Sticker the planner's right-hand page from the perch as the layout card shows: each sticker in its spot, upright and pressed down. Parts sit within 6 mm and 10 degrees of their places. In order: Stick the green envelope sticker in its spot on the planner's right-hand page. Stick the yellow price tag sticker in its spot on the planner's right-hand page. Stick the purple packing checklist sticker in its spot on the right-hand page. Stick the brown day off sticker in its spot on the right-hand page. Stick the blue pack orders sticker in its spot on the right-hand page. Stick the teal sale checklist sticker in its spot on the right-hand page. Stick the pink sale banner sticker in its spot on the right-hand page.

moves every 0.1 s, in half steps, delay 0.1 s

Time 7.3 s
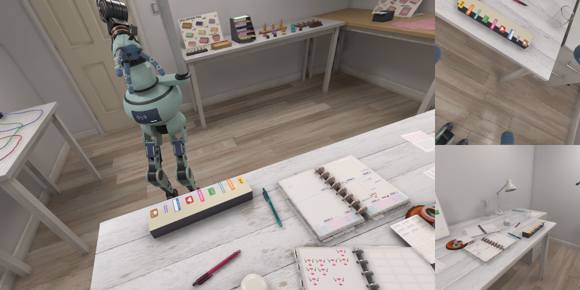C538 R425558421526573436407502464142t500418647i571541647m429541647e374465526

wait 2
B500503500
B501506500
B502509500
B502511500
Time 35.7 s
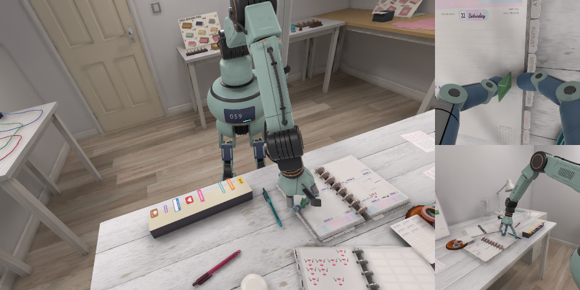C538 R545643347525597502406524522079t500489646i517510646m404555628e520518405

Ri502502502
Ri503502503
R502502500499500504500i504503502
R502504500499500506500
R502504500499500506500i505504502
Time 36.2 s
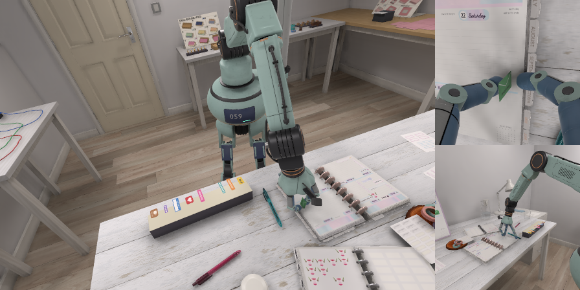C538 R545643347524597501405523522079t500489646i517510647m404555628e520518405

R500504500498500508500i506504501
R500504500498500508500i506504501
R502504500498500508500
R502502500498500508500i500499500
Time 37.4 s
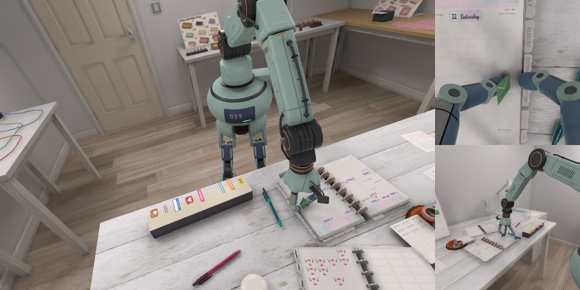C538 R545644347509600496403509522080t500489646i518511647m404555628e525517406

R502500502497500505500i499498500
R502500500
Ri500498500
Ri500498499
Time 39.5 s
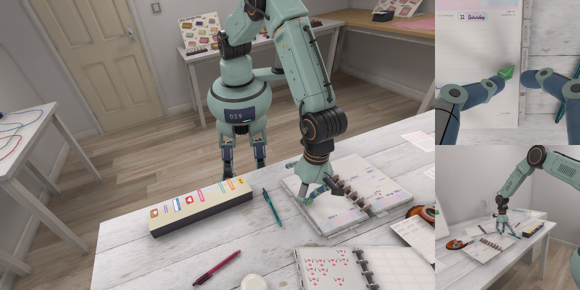C538 R550636349500600501403500522083t500488647i522512645m404555628e530514409

Ri497499501
R496498499
R494496499
R494492499
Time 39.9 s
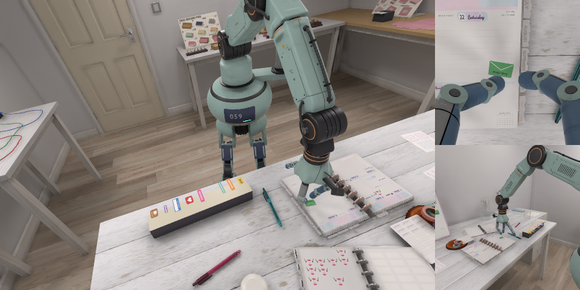C538 R549636349500600500403500522081t500488647i519511647m404555628e530514409

R496492499
hold
hold
hold
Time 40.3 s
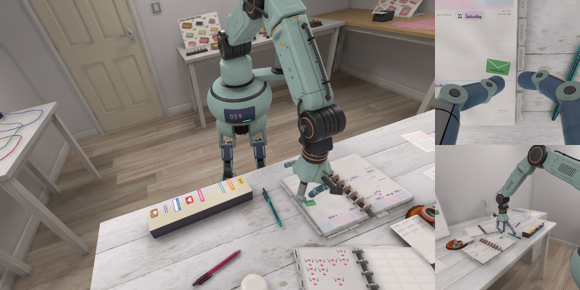C538 R549635349500600501403500522081t500488647i519511647m404555628e529513409

R502508500503502495500
R504516501505504489500
R502522500505504485500
R504522501505504485500
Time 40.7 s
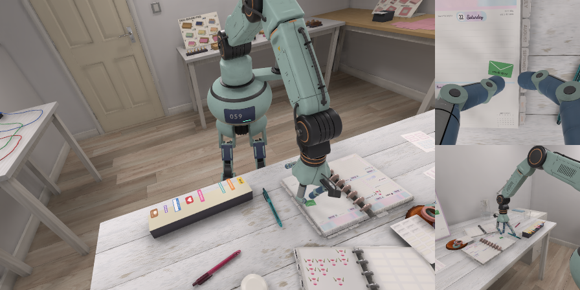C538 R549637349505600503403505524081t500488647i519511647m404555628e529514408

R504522501505504485500
R504520501503504486500
R502516500502502492500
R500512500501500496500
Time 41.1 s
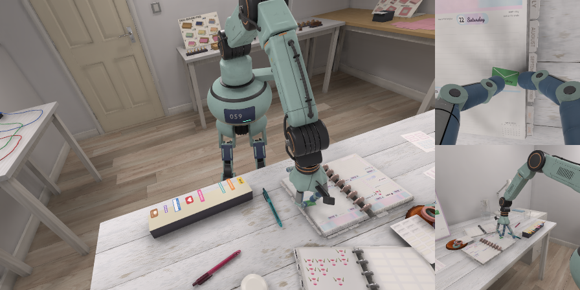C538 R550642349515599506405513527081t500488647i519511647m404555628e526518406

R500508500
R500504502
hold
Rt500500499
Ri500501500
R503502503i501502500
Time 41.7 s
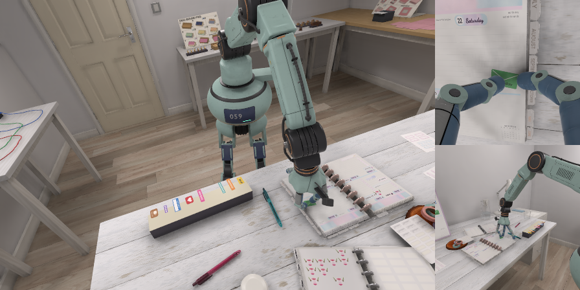C538 R550643349516598506405514527080t500488647i518510647m404555628e525519405

R507502504
R509502504i501502501
R507502504
Ri501499502
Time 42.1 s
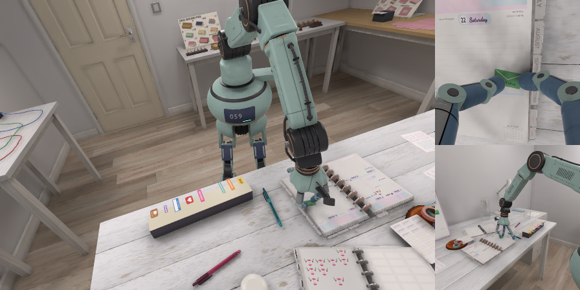C538 R551643349516598506405514527081t500488646i518512646m404555628e526519405

Ri500498502
Ri500496502
Ri501496501
R504502501i502496500
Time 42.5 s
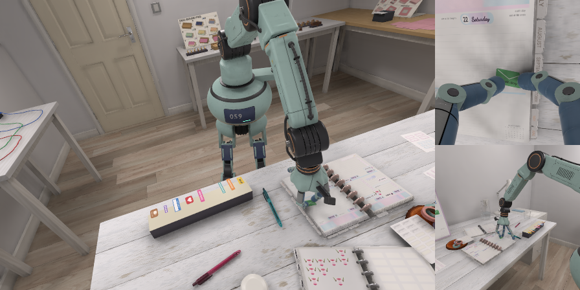C538 R551642350516599506405514527080t500488646i517511647m404555628e526519405

R504496499500504500500i503498499
R503490497500512500500i504501498
R506490493500518500500i502503499
R510496492500524500500i500503500
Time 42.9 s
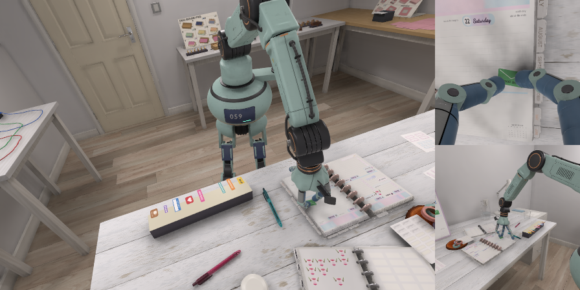C538 R552642349516599505406514531080t500488646i519507646m404555628e526518406

R514500493500528500500i498502501
R514500493498528498500
R511498494498528498500
R510498494500528500500
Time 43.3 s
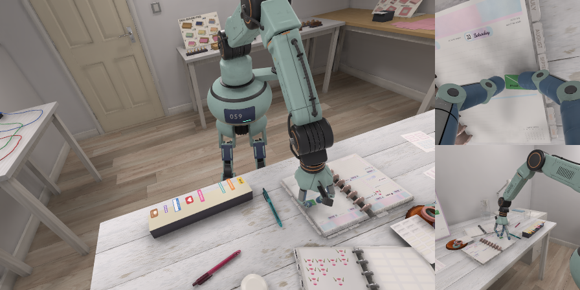C538 R555641348518598502414515549081t500488646i519511647m404555628e527518406

R512500492500526500500
R512500492500526498500
R512500492500528498500
R511500494498528498500
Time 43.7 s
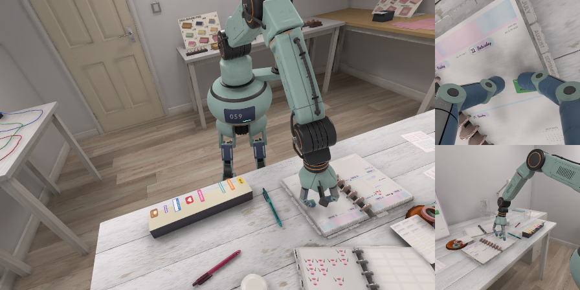C538 R557641346519598498426515565080t500488646i518511647m404555628e528518407

R511500494498524498500
R509498496500520498500
R505500497
hold
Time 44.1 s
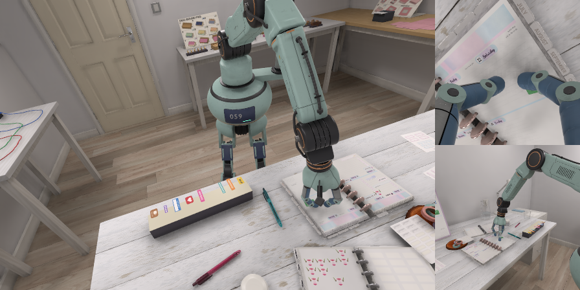C538 R560641345520598494440517578080t500488646i518511647m404555628e529517407

hold
hold
R500504500
R500508500
R500508500
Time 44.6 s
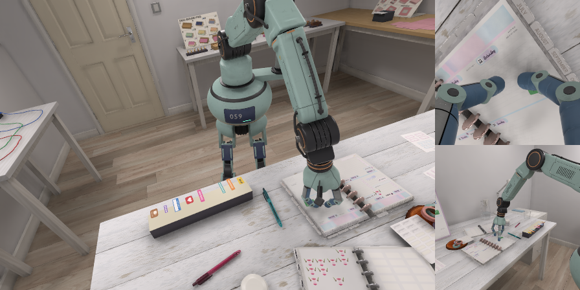C538 R560641344520598494440517578080t500488646i518511647m404555628e530518407

R500506500
R500504500
hold
hold
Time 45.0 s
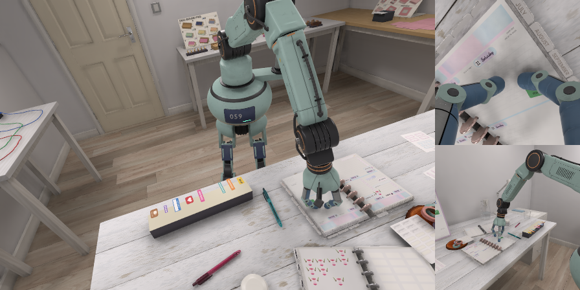C538 R560642344520598494440517578080t500488646i518511647m404555628e530519406

R499502504
R499502506
R500502508i501501500
R500502508
Ri502503500
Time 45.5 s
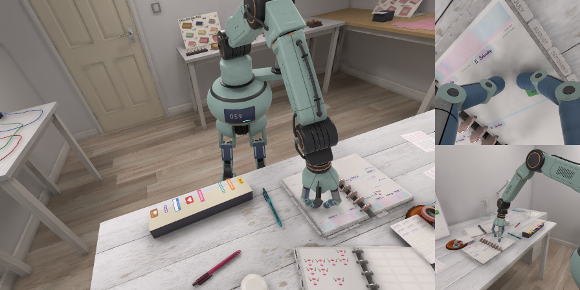C538 R560643346520598494440517578080t500488646i518509646m404555628e530518407

Ri502504501
Ri502506501
Ri502506502
R500500502500502500500i501507503
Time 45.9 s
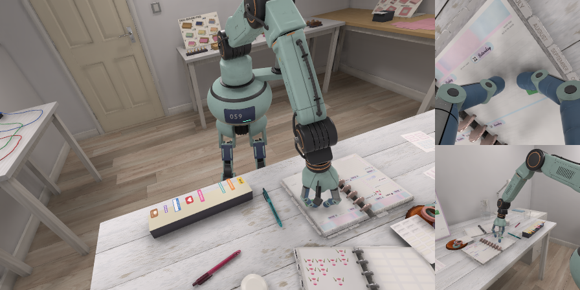C538 R560643346520598494440517578080t500488646i518510646m404555628e530518407

Ri501507503
R499502504i501507503
R499504506
R499504506i501506502
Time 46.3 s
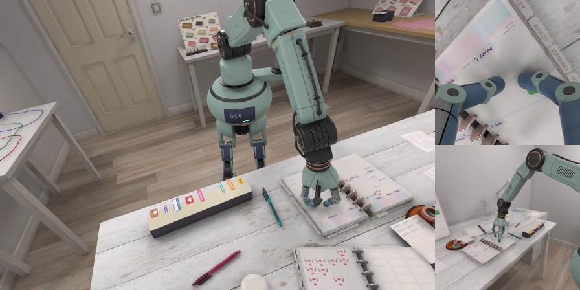C538 R560642346520598494441517579080t500488646i518511647m404555628e530517407

Ri501505501
Ri501505500
Ri502505498
Ri502504498
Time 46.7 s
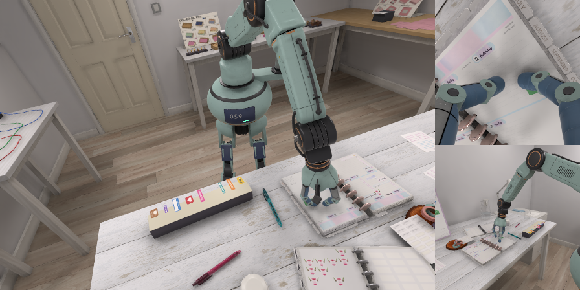C538 R560642347519598494441517579080t500488646i518511647m404555628e530517407

Ri502504498
Ri501502500
Ri499500502
R500498498i496497502
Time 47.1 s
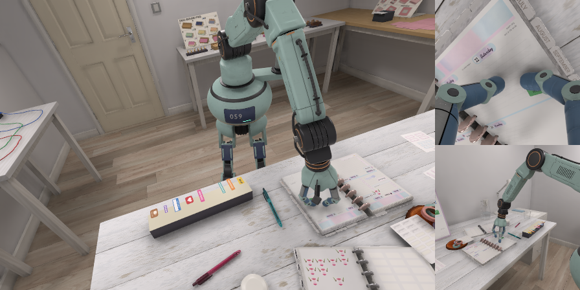C538 R560643347520598494441517579082t500488646i520512645m404555628e530517407

R501496494i493494501
R501492494i493494501
R501492496i499499501
Ri503502500
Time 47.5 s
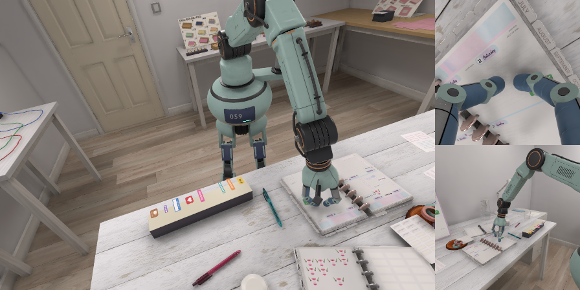C538 R560641346520598494441517579077t500488646i514507647m404555628e530517407

hold
hold
Ri502501500
R498500500500494500500i501501500
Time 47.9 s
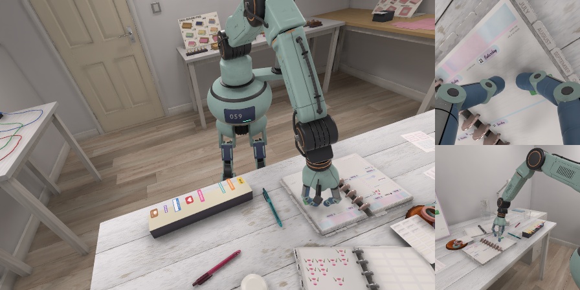C538 R560641346520598494441517579079t500488646i517509647m404555628e530517407

R496500499497486503500
R494500501495478505500
R494500501495476505500
R492502500497476505500
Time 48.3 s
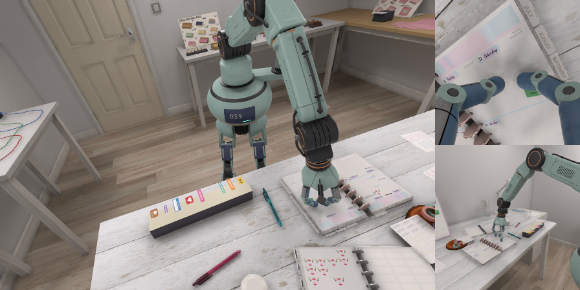C538 R559641346518598494431517571080t500488646i518510647m404555628e530517407

R494502501497476505500
R494502501497476505500
R494500501494474507500
R492500500494476507500
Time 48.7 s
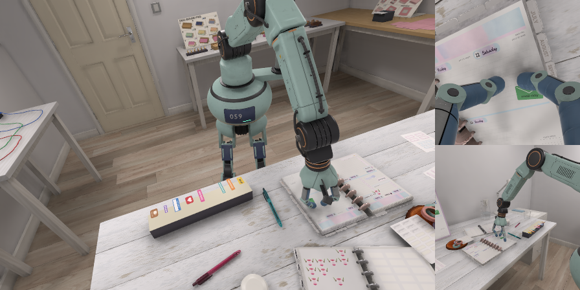C538 R557642346515599494419515557080t500488646i518510647m404555628e530517407

R494500501497476505500
R494502501499476506500
R494502501497476505500
R494502499497474505500
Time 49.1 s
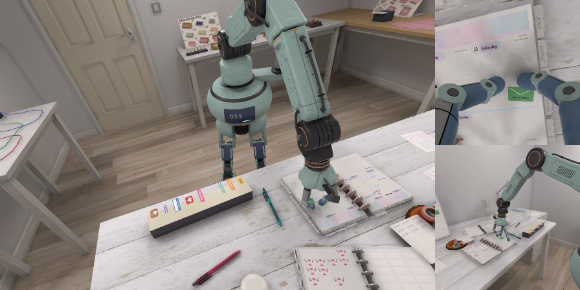C538 R555642346511599494409513540080t500488646i518510647m404555628e530517407

R494500501497476505500
R492500500496476507500
R492500500499476506500
R494502501499476506500
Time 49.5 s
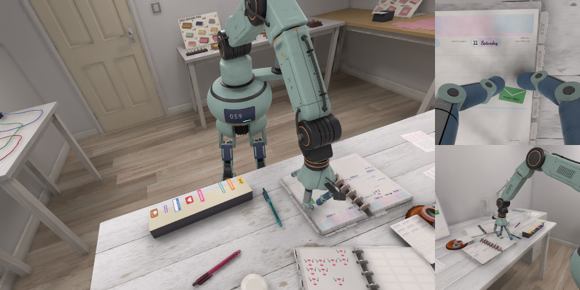C538 R554642346508599493403509522080t500488646i518510647m404555628e530517408

R494502499497476505500
R496502499499478506500
R496506501499486504500
R498510502500492502500
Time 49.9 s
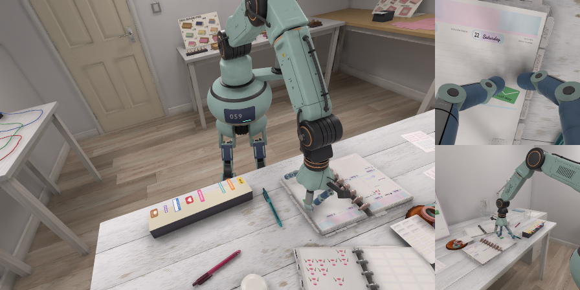C538 R553642346505600493400505505080t500488646i518510647m404555628e531517407

R500510500
R500508500
Ri502501500
Rt500501501i503501501
Ri504501501
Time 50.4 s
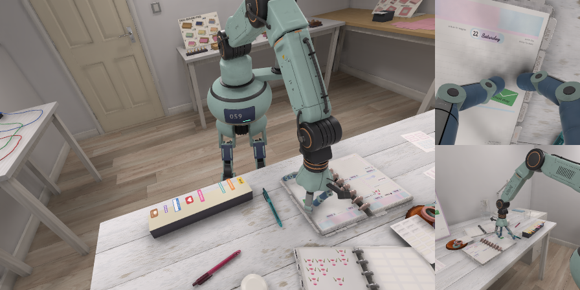C538 R552644346504600493400505503079t500488646i517510646m404555628e531518407

R500506500i504501502
Rt500499502i504501502
Ri503501502
R498508500502500498500t500498501i502500502
hold
R498510500502500498500t500499499i498500499
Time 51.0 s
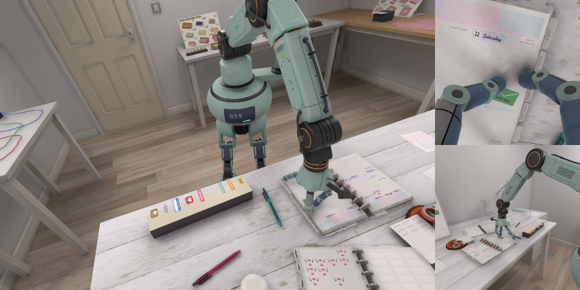C538 R552643346505600493400506503080t500489648i519511647m404555628e531518407

R500510500503500497500t500499498i498501499
Rt500499498i498502499
R500508502503502497500i498502500
Rt500500501i498502501
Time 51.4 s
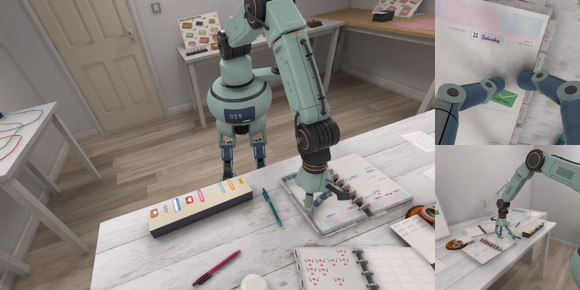C538 R552644345507600494400507502080t500488646i518510646m404555628e530518407

R500500500500500502500i499502502
R500500500500498502500i499502503
Ri500502503
Ri502502503
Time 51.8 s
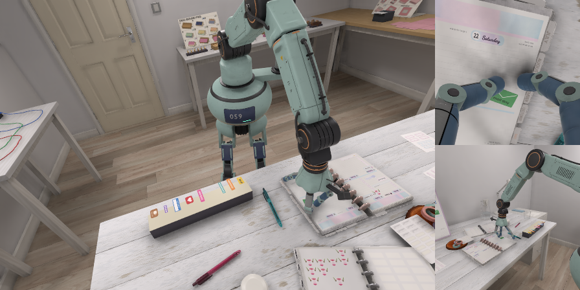C538 R552643345507600494400507502080t500488647i517511647m404555628e530518407

Ri504501502
Ri505502501
R500506502502498498500i507502500
R500508502502494498500i508502499
R500506502502494498500i509501499
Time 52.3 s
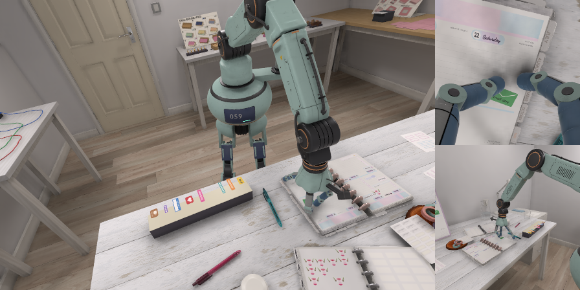C538 R552643346507600494400507501080t500488647i517511647m404555628e530518407

R500506502500494498500
R498506502500492498500i505501501
R497506503502492498500t500500501i500500503
R497508503502494498500i492499502
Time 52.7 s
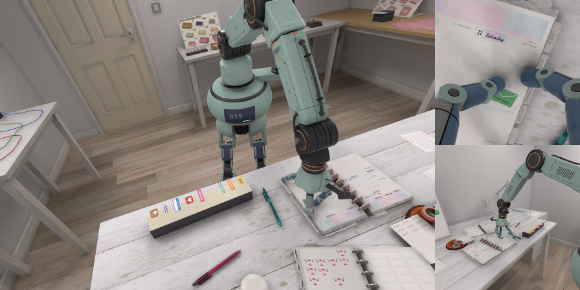C538 R552644346508600495400508496083t500488646i523511645m404555628e529518406

R499510504502494498500i489500502
R499512506504494499500i488502501
R500514508504494499500i486503500
Rt500500499i487505499
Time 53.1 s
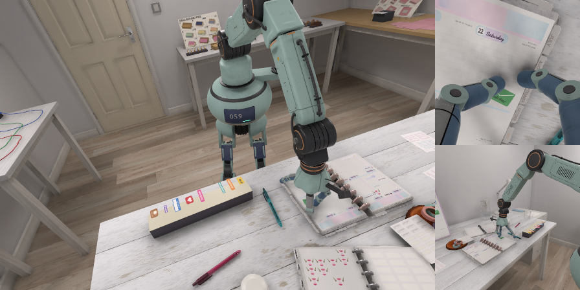C538 R552643345509599495401509491080t500488647i519509647m404555628e529518406

Ri493507500
Ri503508501
Ri510507501
R499506504i512503501
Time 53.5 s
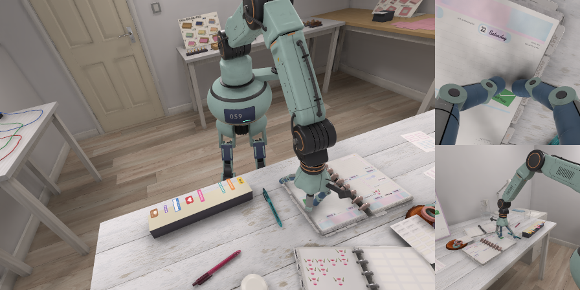C538 R552644346510599496401509489074t500488646i508510645m404555628e529519406

R497496503t500499501i516501502
R499484506503500503500t500499502i521499504
R502474511504500509500i518499504
R503472515503500513500t500501500i500499501
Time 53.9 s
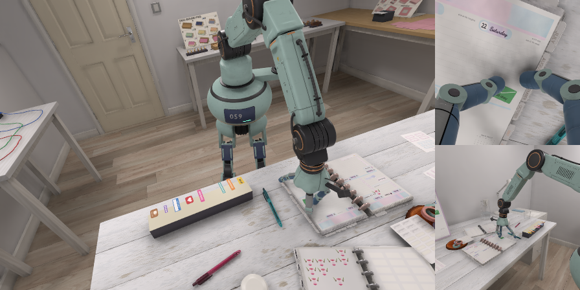C538 R552642347509600497401509489084t500488647i524511646m404555628e529518407

R503478515504500511500t500501499i489500499
R502484511504500509500i487500498
hold
hold
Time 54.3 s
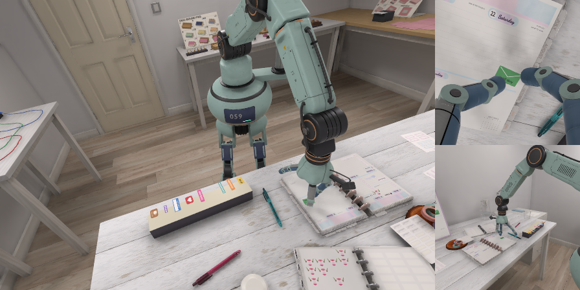C538 R552637350501600500401501490082t500489647i522511647m404555628e531514409

hold
Rt500494502i503502502m501500501
Rt500474506i518511505m508496507
Rt500450505i537521504m517490514
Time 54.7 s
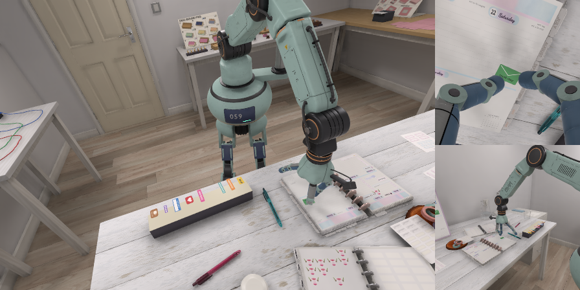C538 R552637350500600500401500490084t500485648i521512648m404555628e531514409

Rt500447500i544526499m522487517
Rt500457494i535520495m518489512
Rt500476494
Rt500489496
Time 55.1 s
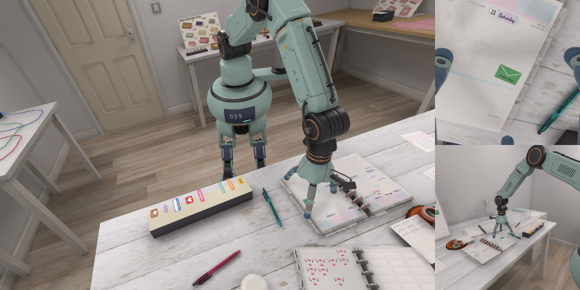C538 R552637350500600500401500490142t500424649i567538649m426543645e531514409

Rm502499501
Rt500501499i499499499m503498500
R500504500t500513500i490494500m511494501
R500510500m511494500
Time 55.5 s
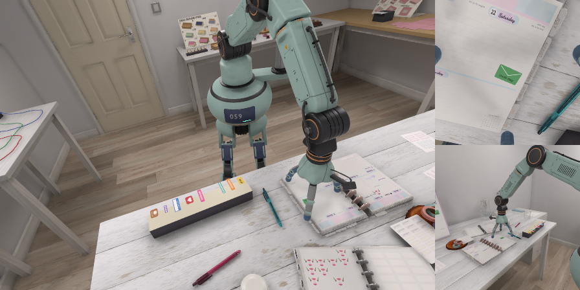C538 R552637350500600500401500490142t500420647i569540647m431540647e531514409

R500514500t500510500i491495500m510495500
R500512500t500506499i492495499m509495499
R500508500t500505500i491495500m509495500
Rt500505500i491495500m510494500
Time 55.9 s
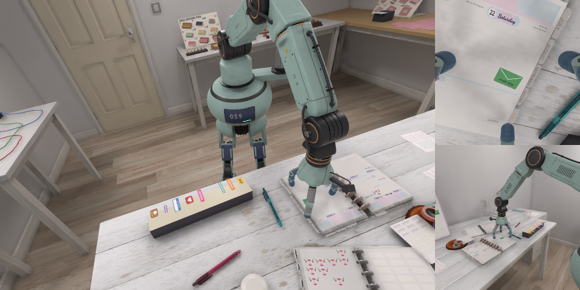C538 R552640350500600500401500490113t500434647i556532647m445532647e532516408

R500502502t500506500i490495500m510494500
Rt500508500i491495500m510494500
Rt500508500i490495500m510494499
Rt500508500i490494497m510494495
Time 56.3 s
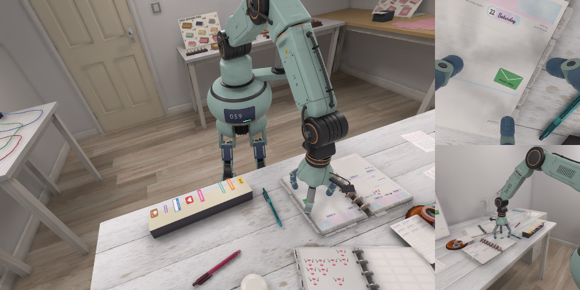C538 R552640350500600500401500490090t500442647i545526647m457525647e532516408

Rt500508500i490494493m510494491
Rt500508500i490494489m512493488
Rt500511496i490494489m509495491
Rt500512492i496498494m503498495
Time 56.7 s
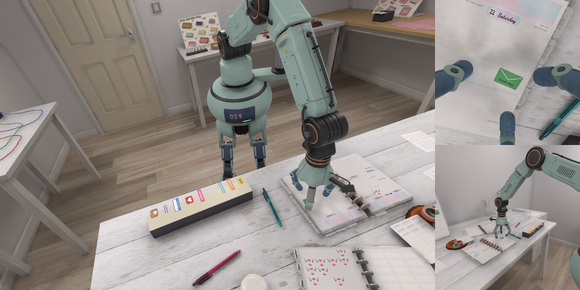C538 R552640350500600500401500490062t500453647i531518638m471516636e532516408

Rt500512489i497498496m502499498
Rt500511490i500500499
Rt500509498i494497497m507496497
Rt500496505i498499500m501500500
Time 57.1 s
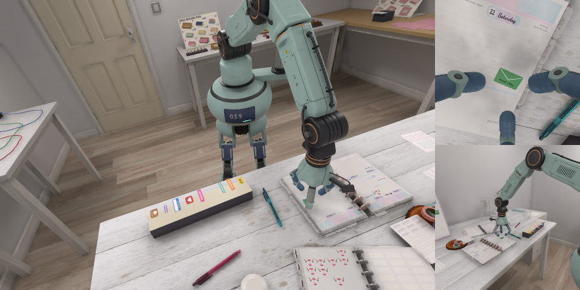C538 R552640350500600500401500490045t500469634i527516633m474515633e532516408

Rt500497501
Rt500501495
Rt500505495i497498498m502498499
Rt500509495i488493493m511493494
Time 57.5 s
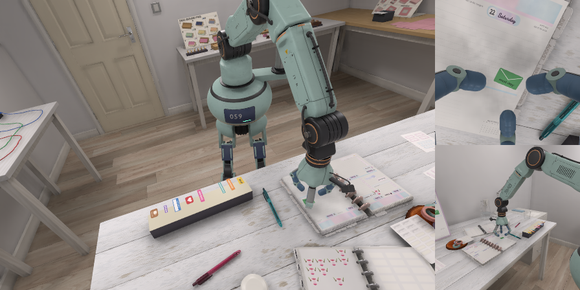C538 R552640350500600500401500490043t500469634i525515633m475515632e532516408

Rt500499500i500500499m500499500
Rt500499500i505503502m496503502
Rm493504503
hold
